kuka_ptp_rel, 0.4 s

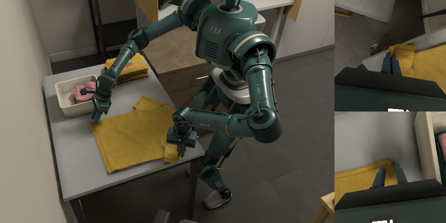R joints 66 13 -80 62 47 -67 53, 629 -70 29, 42 0 -91, 1 -100 0, 28. L joints 81 66 -109 122 72 -69 113, 347 271 38, -1 -1 -100, 80 -60 0, 3. Torso joints 392. Base. Camera 694 967 988, -28 -68 -68, -92 38 0

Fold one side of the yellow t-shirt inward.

R: PTP_REL {A1 1.09, A2 1.25, A3 0.86, A4 2.78, A5 1.16, A6 -2.72, A7 0.05}
R: GRIP(37.3)
L: GRIP(2.9)
